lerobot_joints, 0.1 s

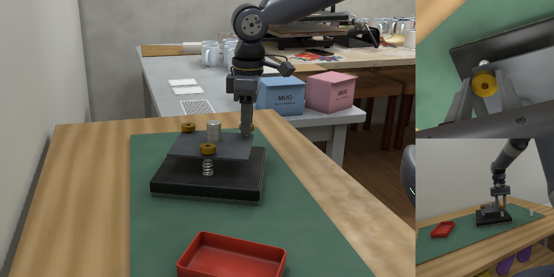R joints -12 38 76 -1 67 -168, 546 99 115, 0 -1 -100, 0 100 -1, 32. Torso joints 535. Base. Camera 465 999 444, 17 -91 -37, -98 -18 0
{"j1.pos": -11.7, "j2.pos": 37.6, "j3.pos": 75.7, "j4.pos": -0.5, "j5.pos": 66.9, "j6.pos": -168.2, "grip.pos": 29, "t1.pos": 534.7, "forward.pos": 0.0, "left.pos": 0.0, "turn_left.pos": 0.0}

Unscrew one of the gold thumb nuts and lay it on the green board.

{"j1.pos": -11.6, "j2.pos": 36.9, "j3.pos": 74.8, "j4.pos": -0.5, "j5.pos": 68.6, "j6.pos": -166.2, "grip.pos": 0, "t1.pos": 534.8, "forward.pos": 0.0, "left.pos": 0.0, "turn_left.pos": 0.0}
